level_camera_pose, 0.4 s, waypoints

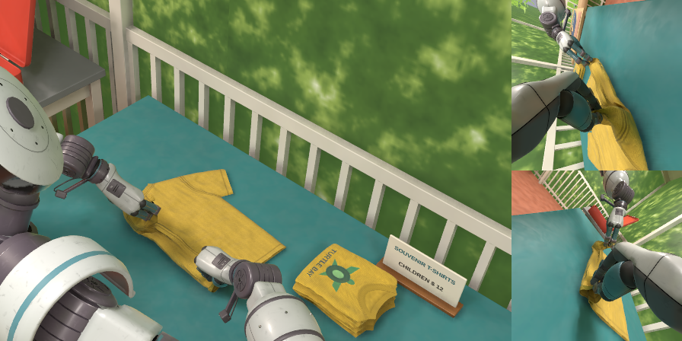R -18 1356 1138, 1 90 44, -73 -29 62, 0, tips 19 55 151, 30 65 154, 6 70 154. L -210 1326 1334, 40 78 48, -76 0 64, 0, tips 22 -51 151, 29 -71 154, 6 -69 153. Base. Camera 1414, 4 66 75, 100 -6 0
R495839534501590544427471562000t500500500i500500500m500500500 L448831583540578548424500564000t500500500i500500500m500500500 B500500500

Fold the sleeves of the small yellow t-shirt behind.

R496840536493591540428467561000t505518492i499487494m500493497 L450835586533586540424499565000t502480492i501515494m500505498
